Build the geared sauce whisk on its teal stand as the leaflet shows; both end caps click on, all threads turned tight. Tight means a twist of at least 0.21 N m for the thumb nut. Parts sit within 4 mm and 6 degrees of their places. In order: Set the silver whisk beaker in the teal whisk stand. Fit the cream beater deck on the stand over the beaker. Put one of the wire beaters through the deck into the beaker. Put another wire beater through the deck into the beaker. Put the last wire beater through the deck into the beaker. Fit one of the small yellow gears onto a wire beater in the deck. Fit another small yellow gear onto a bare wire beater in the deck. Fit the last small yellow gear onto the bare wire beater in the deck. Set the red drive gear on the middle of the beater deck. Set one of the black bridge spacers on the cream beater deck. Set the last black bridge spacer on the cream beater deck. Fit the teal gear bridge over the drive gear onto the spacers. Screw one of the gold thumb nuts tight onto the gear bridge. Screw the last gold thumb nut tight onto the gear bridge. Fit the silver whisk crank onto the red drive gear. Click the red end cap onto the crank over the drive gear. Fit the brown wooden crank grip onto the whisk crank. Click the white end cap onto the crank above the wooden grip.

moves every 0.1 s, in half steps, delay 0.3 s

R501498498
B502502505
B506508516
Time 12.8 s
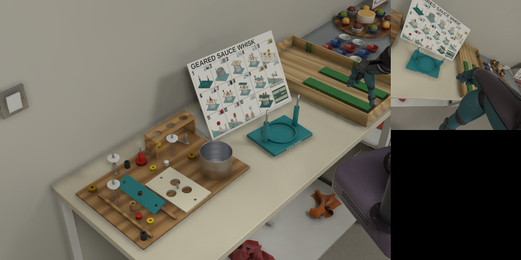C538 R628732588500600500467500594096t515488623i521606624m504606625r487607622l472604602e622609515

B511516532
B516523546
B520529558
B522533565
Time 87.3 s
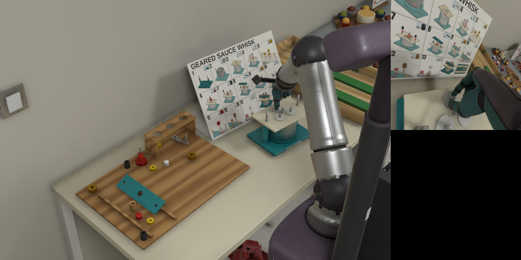C538 R573780640501600504504496600002t515533625i516558626m506544566r490541559l478540553e575672543

R501480498m500500502r500500502l500500502
R501490498m500500502r500500502
Rm500500502r500500502
Rm500500502r500500502l500500501
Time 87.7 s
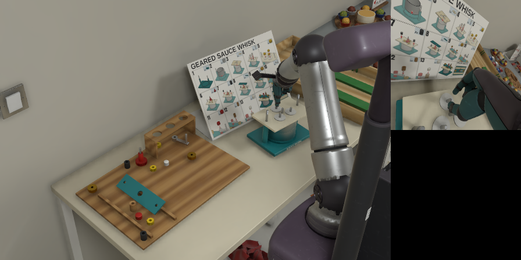C538 R573775640501600504504495600008t515530624i515563625m506544569r490541562l479538557e575670540

Rm500500502r500500502
Rt507505501i504508500m499498494r500497495l501499496
Rt515523494i504511501
Rt514533483i504516502m499498494r500498495
Rt511533480i503516501m500498497
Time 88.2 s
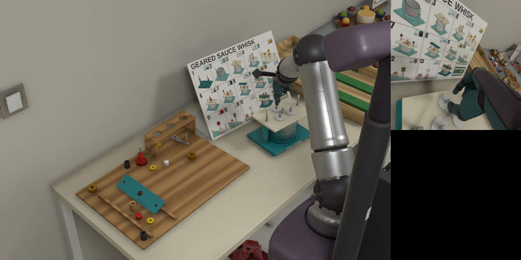C538 R573774640501600504504496600009t515530624i515564625m507543572r490541565l478538559e575670540

Rt505529475i503516500m500499498
Rt503522478i503516499
Ri502516498
Rt501506492i502516497
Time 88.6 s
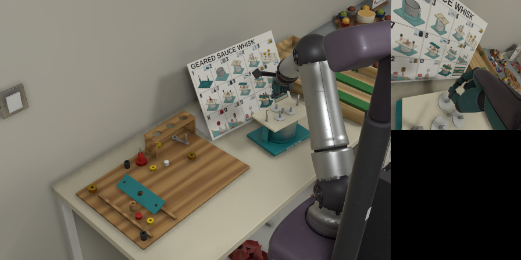C538 R573774640501600504504496600000t531561610i520581627m506541565r490538559l479537554e575670540

Rt502502496i501516495
Ri501512495
Rt502500498i501509495
Ri501511494
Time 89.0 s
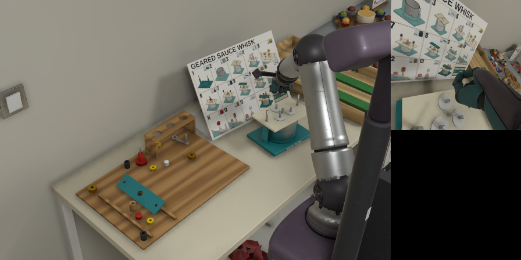C538 R573774640501600504504496600000t534583589i523602625m506540564r490538559l479537554e575670540

Ri501513493
Rt501500500i501513492
R501496498i501509493
R499482496i501507494
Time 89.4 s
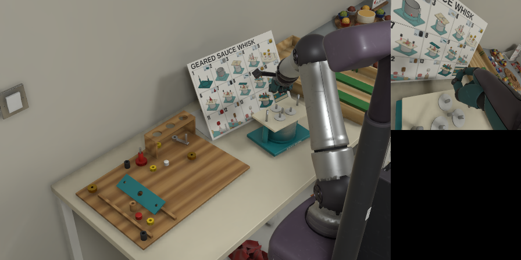C538 R573774640501600504504496600000t537583586i525620617m506540564r490538559l479537554e575670540

R496470494i501508493
R480478479503494497500i501510491
R458500461504488495500i501509491
R435522441506482494500i500506493
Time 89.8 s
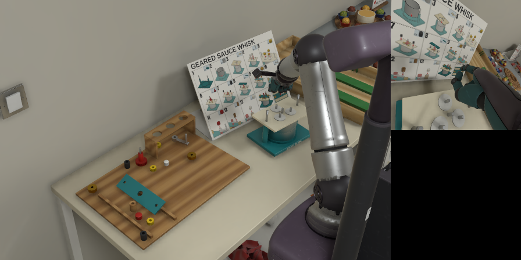C538 R573772640501600504504496600000t538583586i526632608m506540564r490538559l479537554e575668539

R421534427507478492500i500503496
R413540419509476490500
R411540418509474490500
R411540418509474490500
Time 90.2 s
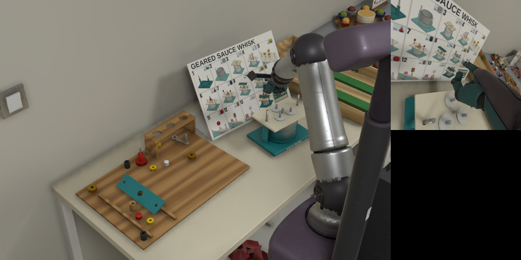C538 R564773633503600507496493600000t538583586i527642598m506540564r490538559l479537554e569666533

R413542419507474492500
R413542419507474492500
R412542421509474490500
R412542421509474490500
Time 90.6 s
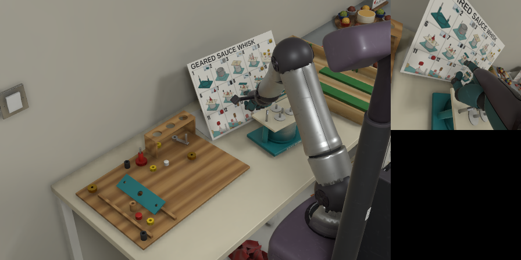C538 R548780619508599514479488597000t538583586i527643597m506540564r490538559l479537554e555667526

R413542419509476490500
R413542419509476492500
R413542419509474492500e416544428
R414542421509474490500e421548426
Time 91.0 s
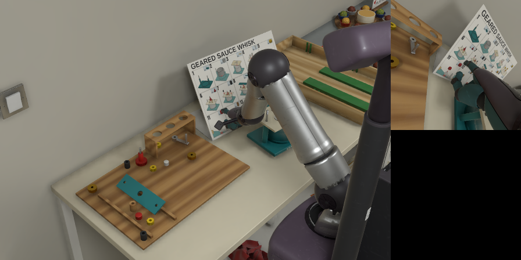C538 R533787606511597520464485592000t538583586i527643597m506540564r490538559l479537554e543670519

R416542422509474490500e428550424
R428542432507476492500e441548436
R442546445507478492500e451550450
R458556461506486496500e454556468
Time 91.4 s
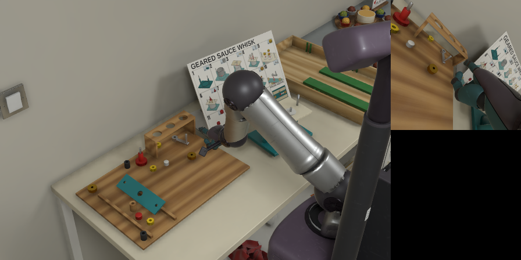C538 R514796590513595529447482583000t538583586i527643597m506540564r490538559l479537554e524680503

R470564471e456564479
R483560482500498500500e465556493
R494548492e475544500
R501528498
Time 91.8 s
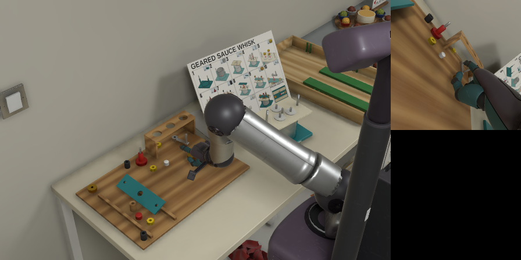C538 R504804582513593534437482576000t538583586i527643597m506540564r490538559l479537554e517687497

hold
hold
hold
hold
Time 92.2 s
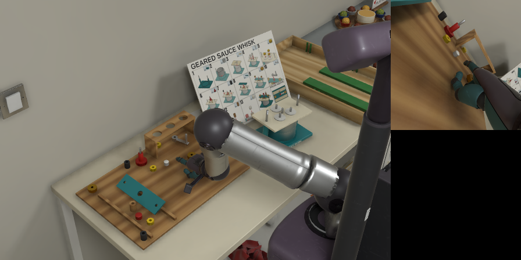C538 R502814579513593534436482575000t538583586i527643597m506540564r490538559l479537554e512695496

hold
hold
R504500501
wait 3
R491498514
R479498531
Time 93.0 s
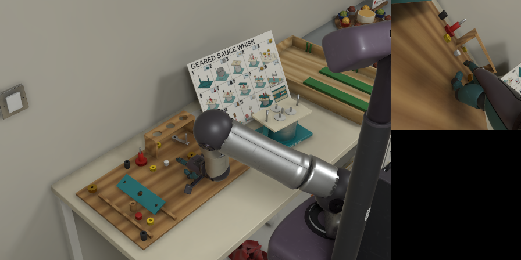C538 R502814580513593534437482575000t538583586i527643597m506540564r490538559l479537554e512696496

R462498553
R451500566
R445500570
R448498567
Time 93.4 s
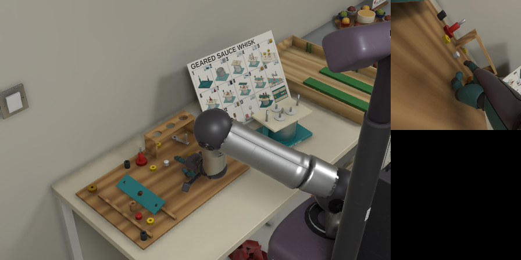C538 R499814583513593534437482575000t538583586i527643597m506540564r490538559l479537554e512696498

R455498559
R462498553
R468498546
R470498539
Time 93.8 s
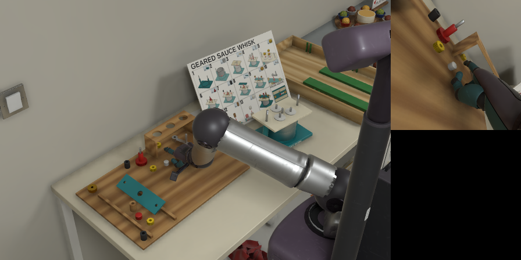C538 R489814596514593534437482575000t538583586i527643597m506540564r490538559l479537554e511701504

R481498525498500499500
R489498513
R497496503496502499500
R500496500494502498500
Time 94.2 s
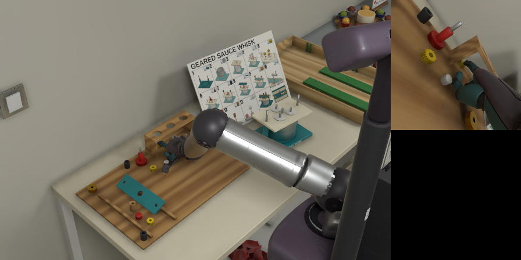C538 R483814605514593533437482575000t538583586i527643597m506540564r490538559l479537554e511705510

R503496499495502496500
R503496499495502496500
R503498497495502496500
R501498496495502496500
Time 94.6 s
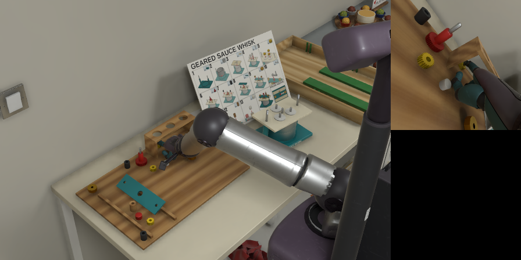C538 R482814605515594531437485576000t538583586i527643597m506540564r490538559l479537554e511705511

R503498497495502496500i501499501
R503498497495502496500i501498503
R506500496
R509500492i502496505
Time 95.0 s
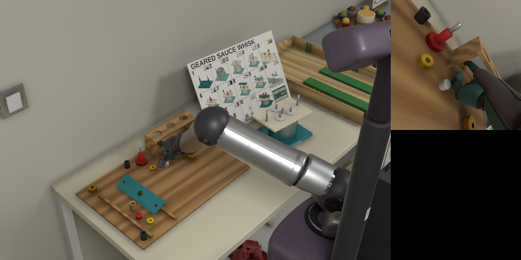C538 R482814604518594528438489577000t538583586i526644596m506540564r490538559l479537554e512704511

R515500488i503497504
R520500483i503499500
R529502476i503503496
R537502470i501504494
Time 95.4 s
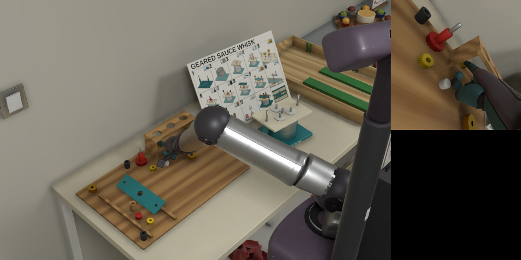C538 R483813603519595526438491578000t538583586i527644597m506540564r490538559l479537554e512703511

R541500465i500504494
R540498463i497504494
R540498463i497504494
R539500464i499502498
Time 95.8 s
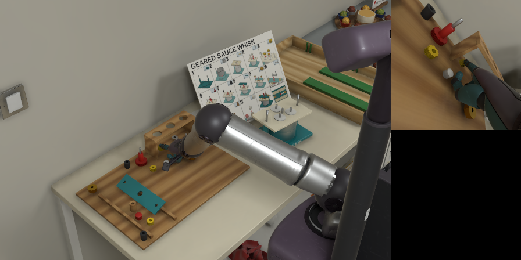C538 R489814598519595526438491578000t538583586i529646593m506540564r490538559l479537554e513700509

R538500468i500499502
R532498473i501497505
R520486485i500496505
R506476496i500498503
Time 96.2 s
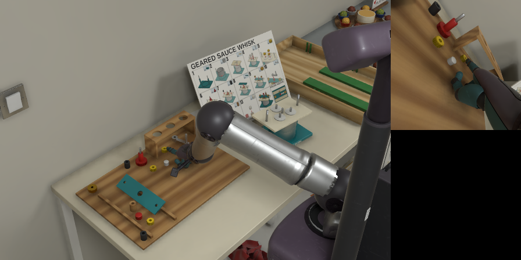C538 R495814592519595526438491578000t538583586i526649590m506540564r490538559l479537554e514697506

R501480503i500498502
R501490503
hold
hold
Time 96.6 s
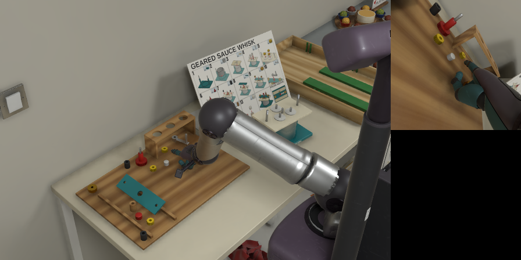C538 R497811589519595526438491578000t538583586i527645595m506540564r490538559l479537554e515693505

hold
R502484501
R504470501497498501500
R506472506491492501500
R511484512485484501500
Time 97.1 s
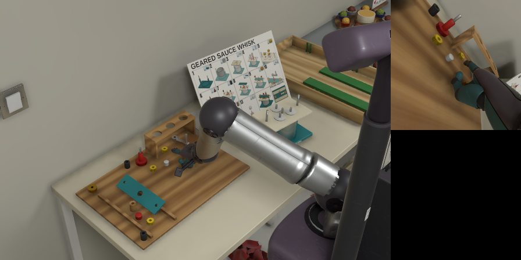C538 R497811590519595526438491578000t538583586i527644597m506540564r490538559l479537554e515693505

R513494519480476502500
R512498521479472501500
R510498520478472503500
R509498518478474503500
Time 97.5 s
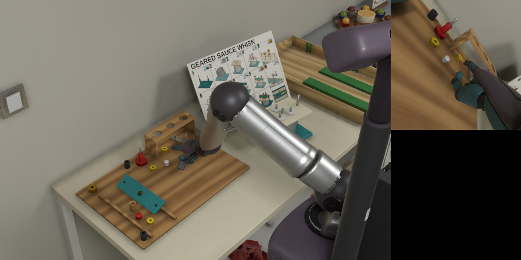C538 R498807591518596521433496574000t538583586i527644597m506540564r490538559l479537554e522686511

R507502517484480503500
R508506513489486503500
R504508506
hold
